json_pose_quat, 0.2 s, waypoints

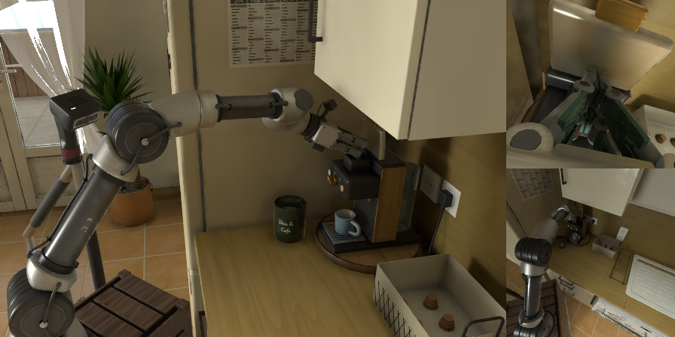R 663 650 320, 62 63 -46, 71 -70 0, 0. Camera 1058 -450 817, -50 75 -44, 83 55 -1
{"arm": {"position": [0.663, 0.650, 0.320], "rotation": [0.200, -0.788, -0.332, -0.478], "gripper": 0.000}}

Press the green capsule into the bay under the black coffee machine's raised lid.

{"arm": {"position": [0.662, 0.649, 0.339], "rotation": [0.202, -0.783, -0.326, -0.490]}}
